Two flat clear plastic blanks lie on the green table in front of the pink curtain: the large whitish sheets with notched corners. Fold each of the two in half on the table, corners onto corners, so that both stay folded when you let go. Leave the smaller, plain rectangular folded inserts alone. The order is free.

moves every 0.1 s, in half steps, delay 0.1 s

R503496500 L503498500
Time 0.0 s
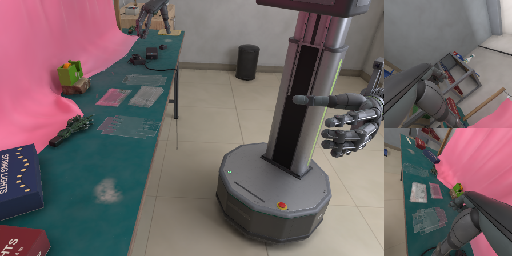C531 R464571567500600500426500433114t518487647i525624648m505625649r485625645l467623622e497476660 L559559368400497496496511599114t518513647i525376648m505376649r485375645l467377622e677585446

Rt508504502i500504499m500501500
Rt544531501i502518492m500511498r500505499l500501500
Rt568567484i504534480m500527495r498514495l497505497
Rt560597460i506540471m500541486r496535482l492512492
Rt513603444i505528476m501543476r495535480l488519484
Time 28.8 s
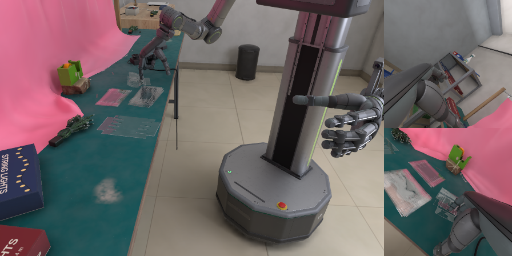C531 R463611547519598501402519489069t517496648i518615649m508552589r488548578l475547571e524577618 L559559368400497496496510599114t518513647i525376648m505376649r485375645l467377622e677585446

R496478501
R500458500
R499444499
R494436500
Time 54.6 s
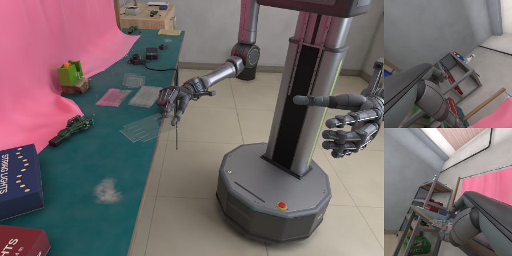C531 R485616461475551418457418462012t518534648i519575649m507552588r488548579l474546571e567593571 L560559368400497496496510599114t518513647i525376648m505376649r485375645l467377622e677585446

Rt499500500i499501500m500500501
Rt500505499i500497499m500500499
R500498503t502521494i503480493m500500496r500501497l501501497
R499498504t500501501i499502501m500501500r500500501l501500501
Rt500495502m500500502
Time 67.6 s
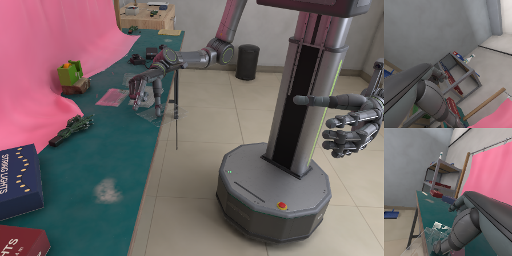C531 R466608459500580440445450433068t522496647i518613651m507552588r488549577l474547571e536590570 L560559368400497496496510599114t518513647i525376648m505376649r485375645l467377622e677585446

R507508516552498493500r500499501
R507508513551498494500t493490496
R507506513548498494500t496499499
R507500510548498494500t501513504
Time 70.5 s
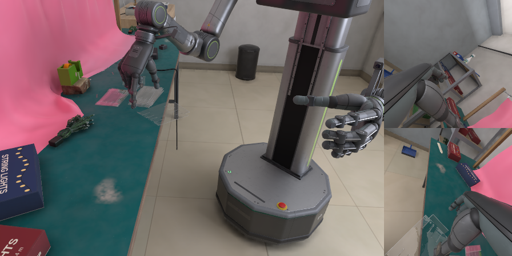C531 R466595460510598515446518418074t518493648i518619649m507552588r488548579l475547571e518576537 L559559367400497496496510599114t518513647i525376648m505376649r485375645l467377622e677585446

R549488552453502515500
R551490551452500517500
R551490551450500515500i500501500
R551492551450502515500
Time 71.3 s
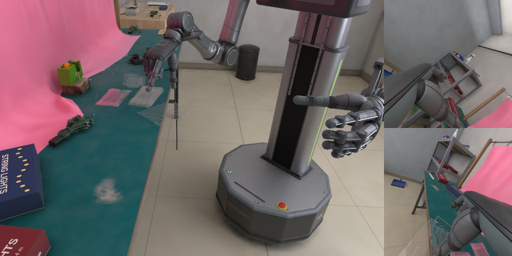C531 R480592473494594466446468422083t518487647i518624648m507552588r488548579l475547571e547592569 L560559368400497496496510599114t518513647i525376648m505376649r485375645l467377622e677585446

R556514557450500515500
R558522558449500517500
R558526558450502515500
R551526554455502514500
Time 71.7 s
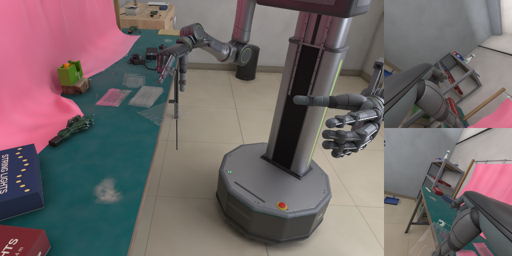C531 R488594480486581443450444433083t518487647i518624648m507552588r488548579l475547571e567592585 L560559368400497496496510599114t518513647i525376648m505376649r485375645l467377622e677585446

R544526547460504511500
R537524543467504510500
R532522538470502507500
R530520535472502508500
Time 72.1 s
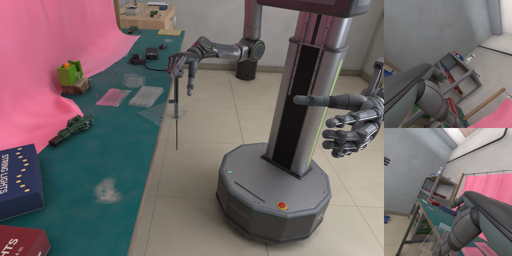C531 R495597486481566428454429447083t518487647i518624648m507552588r488548579l475547571e581590593 L560559368400497496496510599114t518513647i525376648m505376649r485375645l467377622e677585446

R530520533473502507500
R528518531475502508500
R523514526480502506500
hold
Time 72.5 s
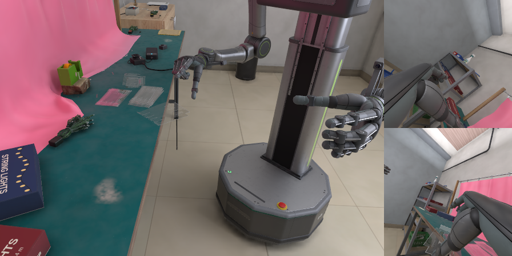C531 R500599491477555419457420458083t518487647i518624648m507552588r488548579l475547571e587588597 L559559368400497496496510599114t518513647i525376648m505376649r485375645l467377622e677585446

hold
hold
hold
hold
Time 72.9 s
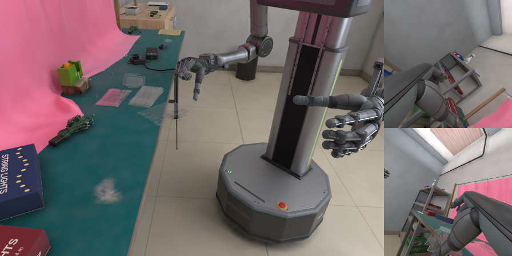C531 R501600492476551417457418461083t518487647i518624648m507552588r488548579l475547571e588588597 L559559368400497496496510599114t518513647i525376648m505376649r485375645l467377622e677585446

R497522500t500505501i500499500
R493546496t500509501i500496501
R490566493t500511501i500493501
R489572491t500511500i500491501
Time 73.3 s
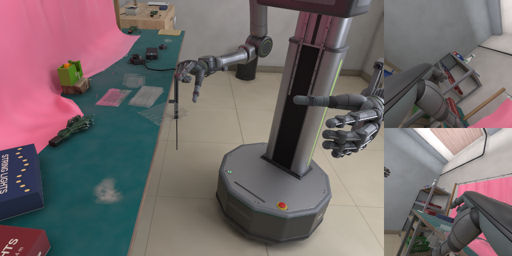C531 R500605491477551417457418461073t518496648i518620649m507552588r488548579l475547571e586588596 L560559368400497496496510599114t518513647i525376648m505376649r485375645l467377622e677585446

R486570489t500511500i500490500
R482560487t500511500i500490500
R476542482t500511500i500490500
R472526477t500511500i500490500
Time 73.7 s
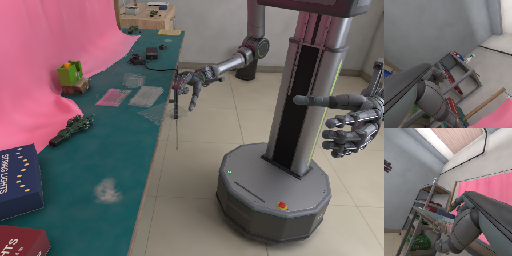C531 R497615489477551417457418462052t518509648i518606649m507552588r488548579l475547571e582590594 L559559368400497496496510599114t518513647i525376648m505376649r485375645l467377622e677585446

R469514474t500511500i500490500
R469506474t500510500i500489500
R470500476t500509500i500489500
R476498479t500509500i500489500
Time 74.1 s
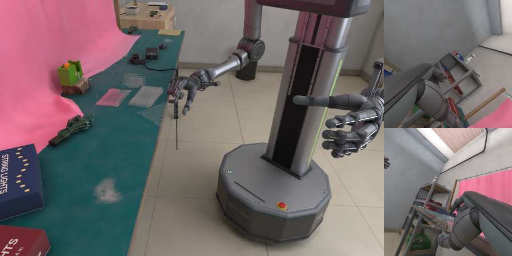C531 R492617485477551417457418461033t518522648i518593649m507552588r488548579l475547571e576591591 L559559368400497496496510599114t518513647i525376648m505376649r485375645l467377622e677585446

Rt500509500i500489500
Rt500509500i500489500
R497498500t500499500i500499500
Rt501510498i501489498m500500499r500500498l500500498
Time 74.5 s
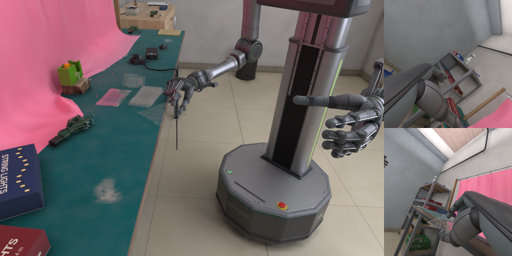C531 R490617483477551417457418461018t518531648i518581649m508552588r488548579l475547571e574591589 L559559368400497496496510599114t518513647i525376648m505376649r485375645l467377622e677585446

Rt500500499i500498500m500500501r499500500l501500500
Rt500503500i500497500r500500501
Rt500502500i500498500m500500501r500500501
Rt502520495i503481494m500500497r500501498l500500498
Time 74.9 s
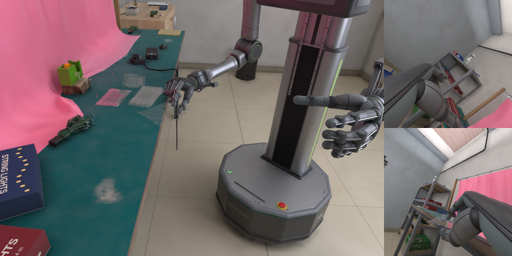C531 R490617483477551417457418461013t518534647i519578649m508552589r488548579l475547571e574591589 L559559368400497496496510599114t518513647i525376648m505376649r485375645l467377622e677585446

Rt499498500i499501500m500500499r500501500l500500499
Rt499497502i499503502r500500501
Rt499495503i498506503m500500502l500500501
Rt500501501
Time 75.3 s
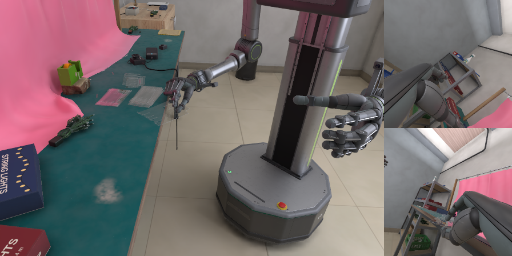C531 R490617483477551417457418461009t518536648i518575649m508552588r488548579l475546570e574591589 L559559368400497496496510599114t518513647i525376648m505376649r485375645l467377622e677585446

Rt500506500i500495500
Rt500506500i500496500
Ri501495500
Rt500505500i501495500
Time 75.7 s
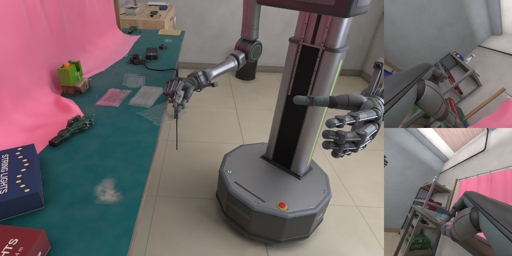C531 R490617483477551417457418461000t518543648i519570649m508552589r488548579l475547571e574591589 L559559368400497496496510599114t518513647i525376648m505376649r485375645l467377622e677585446

Rt500505500i501495500
Rt500505500i500495500
Rt500505500i500495500
Rt500505500i501495500
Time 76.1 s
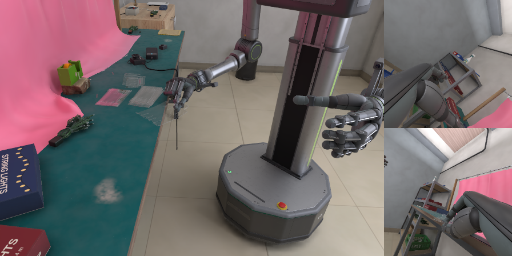C531 R490617483477551417457418461000t518547649i519565650m508552589r488548579l475547571e574591589 L559559368400497496496510599114t518513647i525376648m505376649r485375645l467377622e677585446

Rt500506500i501493499
Rt500508499i501493498
Rt500508497i501492498m500500499r500500499l500500499
Rt501511496i502489497m500500496r500500496l501500497
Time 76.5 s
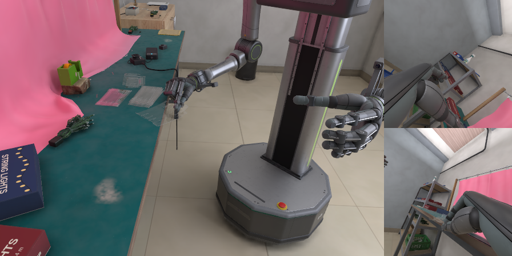C531 R490617483477551417457418461000t518548650i519565650m508552588r488548579l474547571e574591589 L559559368400497496496510599114t518513647i525376648m505376649r485375645l467377622e677585446

R500490503499500496500
R499470501494500486500m500500496r500500496l501501497
R497454500493498476500i501490497m500500496r500500497l501501497
R494444497496496473500m500500496r500500497
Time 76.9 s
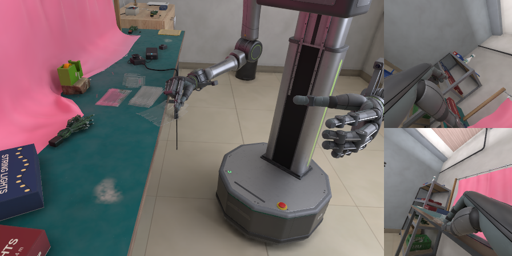C531 R490614483480551416453420463000t518547649i520563650m508552583r488548574l475547567e574591590 L559559368400497496496510599114t518513647i525376648m505376649r485375645l467377622e677585446

R490442493500496472500m500500496r500500497l500500497
R489444489504496476500m500500496r500501497l500500497
R486448486509496480500r500501497
R484452484511494483500m500501497l500501498
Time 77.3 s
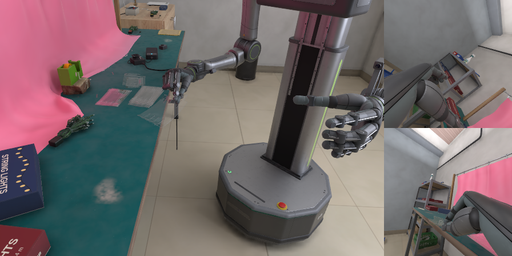C531 R489606481489554417443428460000t518547649i519563650m508552578r489549570l475548563e571592590 L559559368400497496496510599114t518513647i525376648m505376649r485375645l467377622e677585446

R483454483516494484500r499501498
R483454480516494484500l500501499
R479448476520494483500r500502499
R477442472523494480500
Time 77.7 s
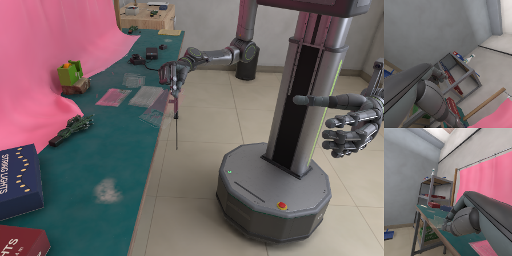C531 R487599478497562421440436452000t518547649i519563650m508553576r488550569l474549562e565592589 L559559368400497496496510599114t518513647i525376648m505376649r485375645l467377622e677585446

R470436465528494477500
R462432456533494473500
R455426446535494470500
R449422440540494469500
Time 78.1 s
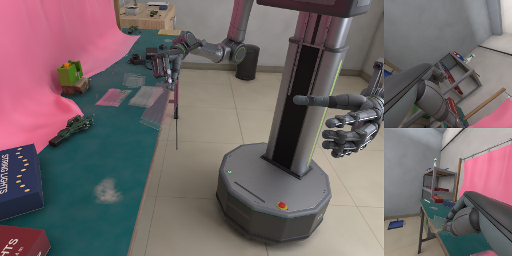C531 R483590471509573432435453440000t518548649i519563650m508553576r488551568l474549562e548592582 L559559368400497496496510599114t518513647i525376648m505376649r485375645l467377622e677585446

R448422436540496469500
R448428433541496470500
R449438432541498470500
R449450429542498472500
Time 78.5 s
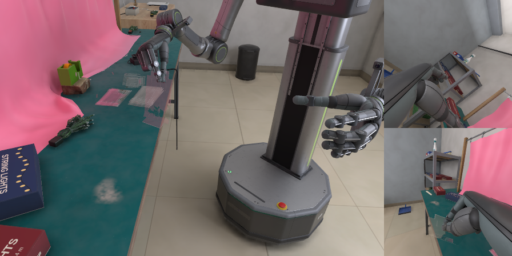C531 R475579461524583449431478431000t518548649i519563650m508553576r488551568l474549562e523586565 L559559368400497496496510599114t518513647i525376648m505376649r485375645l467377622e677585446

R449460429542498472500
R448466428542500472500
R451472431541500470500
R453480433540500472500
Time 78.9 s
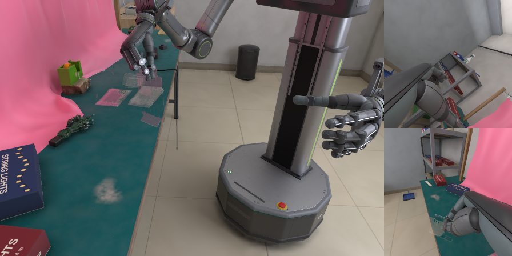C531 R468574451538587469430505429000t518548649i519563650m508553576r488551568l474549562e505573546 L559559368400497496496510599114t518513647i525376648m505376649r485375645l467377622e677585446

R456488439538500473500
R459496442537500475500
R461500446535500476500
R462504448535500476500
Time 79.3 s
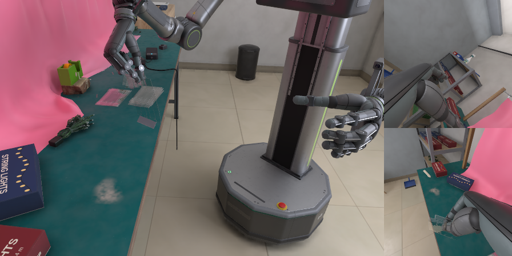C531 R462574442551585487433530432000t518548649i519563650m508553576r488551568l474549562e495558530 L559559368400497496496510599114t518513647i525376648m505376649r485375645l467377622e677585446

R468502453531500480500
R477500469521500487500
hold
hold
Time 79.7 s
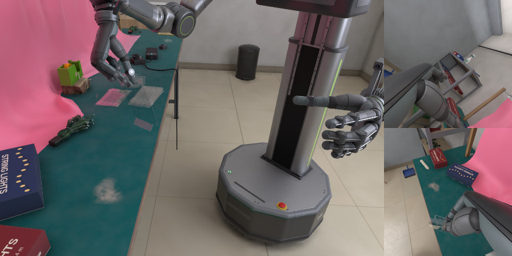C531 R458574436559581499437545437000t518548649i519563650m508553576r488551568l474549562e490546520 L559559367400497496496510599114t518513647i525376648m505376649r485375645l467377622e677585446

hold
hold
hold
hold
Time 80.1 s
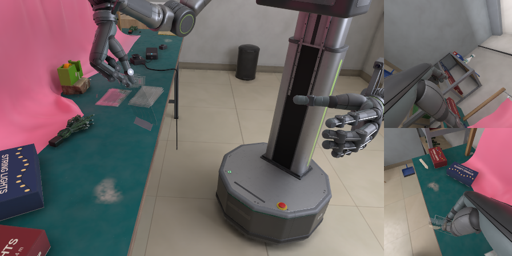C531 R457574436559581499436545438000t518548649i519563650m508553576r488551568l474549562e490546520 L560559368400497496496510599114t518513647i525376648m505376649r485375645l467377622e677585446

hold
hold
hold
hold
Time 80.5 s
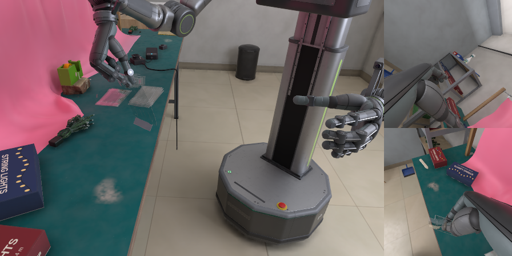C531 R457574436559581499436545438000t518548649i519563650m508553576r488551568l474549562e490546520 L559559368400497496496510599114t518513647i525376648m505376649r485375645l467377622e677585446

hold
hold
Lt502499500i500499500
Lt528482503i501489495m500494499r500498500
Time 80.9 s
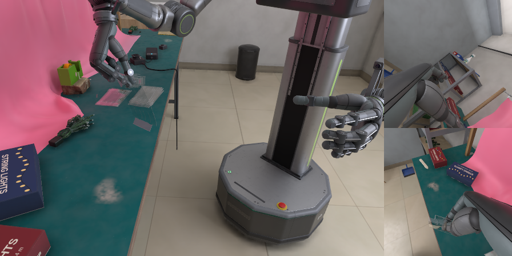C531 R457574436559581499436545438000t518548649i519563650m508553576r488551568l474549562e490546520 L559559368400497496496510599114t518512647i525376648m505376649r485375645l467377622e677585446

Lt561447492i503477489m500480496r499488496l498497498
Lt568414470i505461475m500461487r497475489l495493496
Lt535397448i505464473m500453477r496469484l490484488
Lt488412449i504478481m501466479r496472482l488479480
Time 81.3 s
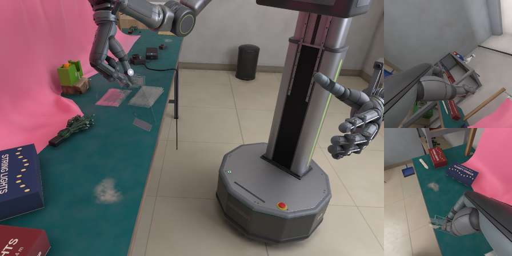C531 R457574436559581499436545438000t518548649i519563650m508553576r488551568l474549562e490546520 L559559368400497496496510599072t595429620i529342629m505336637r482350635l462371618e677585446

Lm501483486
Lt484483492i501495494m500496495r498489489l496495494
Lt497502505i502498498m500517513r499498498l498497497
Lt494511514i503512510m500572527r502541521l501515511
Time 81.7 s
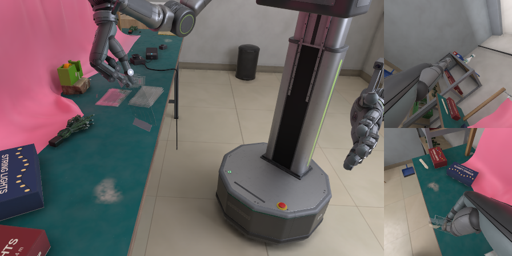C531 R457574436559581499436545438000t518548649i519563650m508553576r488551568l474549562e490546520 L559559368400497496496510599034t572381592i532335622m505324627r479332620l454359608e677585446

Lt483517518i503527519m501621494r506604510l509563516
Lt472522515i502523517m501609443r508617458l518594484
Lt475517508i501516509m503558432r506574427l517577446
Lt485511505i500512506l513532444
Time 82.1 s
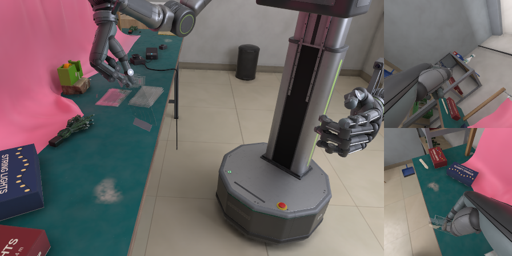C531 R457574436559581499436545438000t518548649i519563650m508553576r488551568l474549562e490546520 L559559368400497496496510599000t544402612i535360641m507453592r488456592l470454596e677585446

Lt495503502
Lt499502501m500499493r500500497l501499494
R500500500501498501500 L497504503499500496500t500501499r500500499l501500498
R496504490506490506500 L487526504496504484500i500501500l501500498
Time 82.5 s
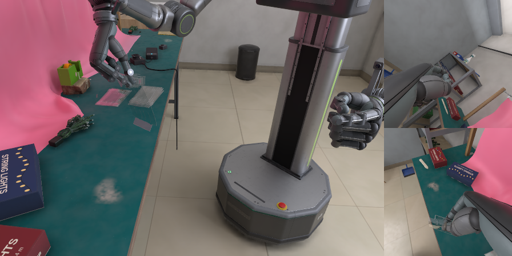C531 R457574436559581499436545438000t518548649i519563650m508553576r488551568l474549562e490546519 L559559368400498496496511599000t539407613i535369645m507452577r488455571l474457568e677585446

R492508480507480510500 L473550507494506472500l501500498
R489514475508476511500 L463570508492508460500l500499498
R486518472508478511500 L456580510490510453500
R486522475506484511500 L455584511489512449500l500499499
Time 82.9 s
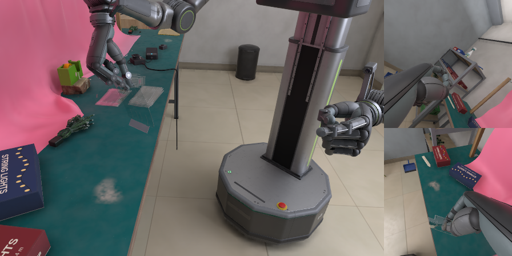C531 R456576433555583508441545433000t518548649i519563650m508553576r488551568l474549562e490540514 L555570368401515499501514599000t539407613i534369645m507452576r488455570l474456566e673586446

R483522477501490510500 L455584514489512449500l500499499
R483520477497494508500 L455582517487514450500
R482518479496496507500 L455576523487518453500
R483516477494498506500 L455568534486524458500
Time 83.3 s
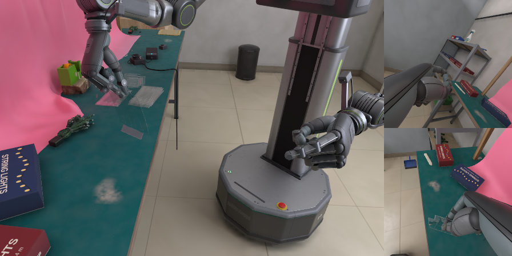C531 R453580429550586511443543430000t518548649i519563650m508553576r488551568l474549562e490536510 L548584371408540504512519597000t539407613i534369645m507452576r488455570l474455565e666587446

R483514477493500507500 L456558547486530463500
R489512483487500510500 L456550558485536467500
R493510490480500514500 L457544565485540470500
R499506499472500520500 L457540568485542470500
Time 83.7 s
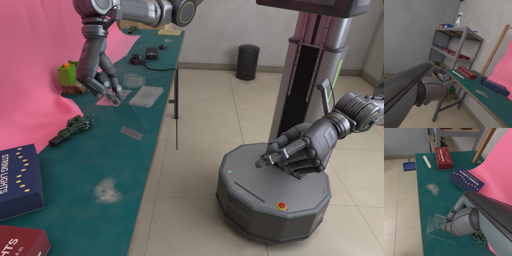C531 R450583425546588507441536428000t518548649i519563650m508553576r488551568l474549562e490536509 L541594379419557515532522592000t539407613i534369645m507452576r488455570l474455565e659588446

R504506507465502524500 L457540568486542472500
R507504513460502528500 L455540568484542473500
R511504517459500530500 L453538566484542476500
R513502518458500531500 L452532565480542483500
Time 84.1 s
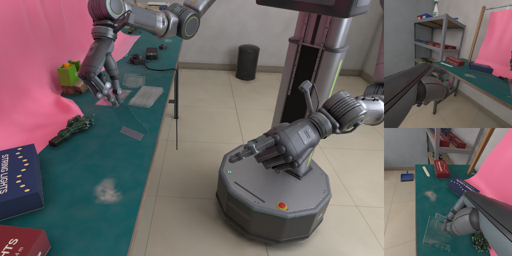C531 R450584425533594489437513423000t518547649i519563650m508553576r488551568l474549562e496552519 L535601389433570526555523580000t539407613i534369645m507452576r488455570l474455565e652589447

R514504520456500530500 L450528564475542491500
R514504520456500530500 L449522562472542500500
R516506521456500530500 L446520562469542506500
R516506521456500530500 L445518561469540508500
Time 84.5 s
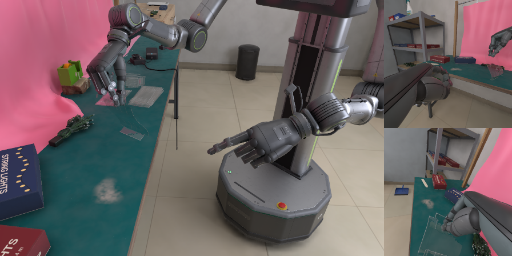C531 R451585427518593468438486423000t518547649i520562650m508553576r488551568l474549562e504566530 L527606399442576530572531562000t539407613i534369645m507452576r488455570l474455565e644589450

R516508521459500530500 L445516561469540511500
R511506517470500521500 L446516559469540511500
L445516558469538511500
L442518555467534515500
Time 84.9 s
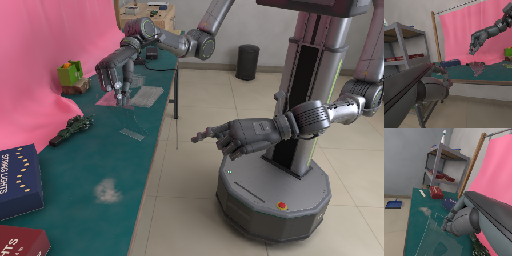C531 R452586429507587452441465427000t518547649i520562650m508553576r488551568l474549562e512574538 L518609408444578529581544540000t539407613i534369645m507452576r488455570l474455565e636589452

R501498501 L440518551465530518500
L441520548463526523500
L441520548462524527500
L439522547462524527500
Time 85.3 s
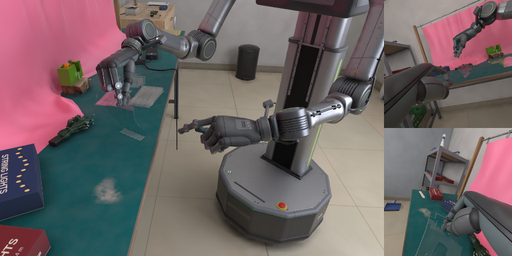C531 R452586429506587451441464428000t518547649i520562650m508553576r488551568l474549562e513575538 L508612416440576523580558517000t539407613i534369645m507452576r488455570l474455565e629588456

L438524545460522528500
L439524544460522528500
L442522541463520528500
L458514531473514521500
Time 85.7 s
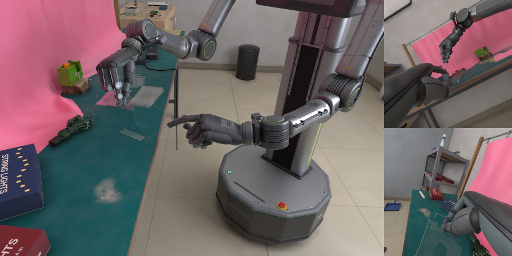C531 R452586429506587451441464428000t518547649i520562650m508553576r488551568l474549562e513575538 L498616422431571516571570495000t539407613i534369645m507452576r488455570l474455565e621587457

hold
hold
hold
hold
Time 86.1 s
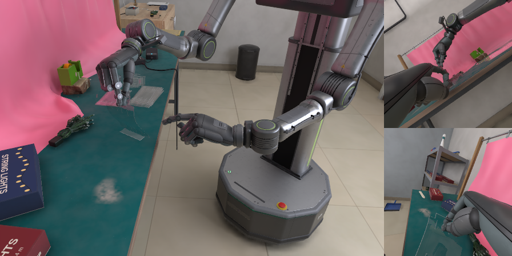C531 R452586429506587451441464428000t518547649i520562650m508553576r488551568l474549562e513575538 L495617424428568513567574488000t539407613i534369645m507452576r488455570l474455565e618586457

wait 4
L504498501
R503496500
hold
hold
hold
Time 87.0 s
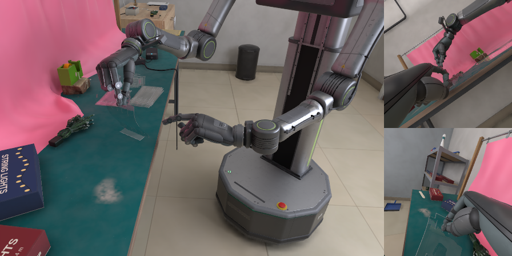C531 R452585429506587451441464428000t518547649i520562650m508553576r488551568l474549562e513575538 L495617424428568513567573488000t539407613i534369645m507452576r488455570l474455565e618586457

hold
Lt505497499i500493497m500501506r500501501
Lt517489496i499482490m499495540r500503519l501502507
L501496501t524481489i498468478m499446573r498476562l497495537
Lt521476480i498469476m499376546r492411567l485453558
L501496501500502500500t512478476i498480483m499372502r491374525l482406534
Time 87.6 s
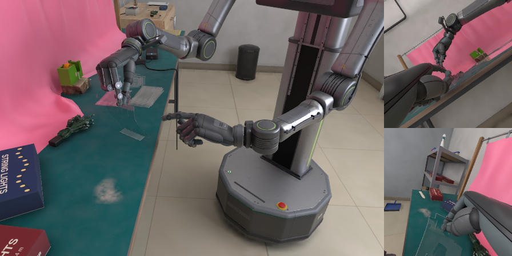C531 R452585428506587451441464428000t518547649i520562650m508553576r488551568l474549562e513574538 L495617424428568513567573488000t560394608i533344629m506428640r487450615l470458590e619586457

Lt502486482i499491490r493398484l482406498
Lt498494493r498454474l488445478
Lt498500501i500498498m500494494r500488488
R501498501501500499500 L503498500499500499500t499501503r500496496l499495495
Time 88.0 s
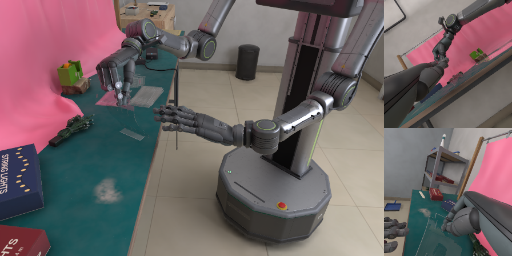C531 R452585428506587451441464428000t518547649i520562650m508553576r488551568l474549562e513574538 L495617425428568514567573487034t566376587i532330615m505319623r479331619l453357604e618586457

R501494501511500492500 L514492492494506492500
R501488501523500483500 L527486482489514483500t501500500r500499499
R501482501533500476500 L535480473483520475500
R501480501540500472500 L537482472480522472500
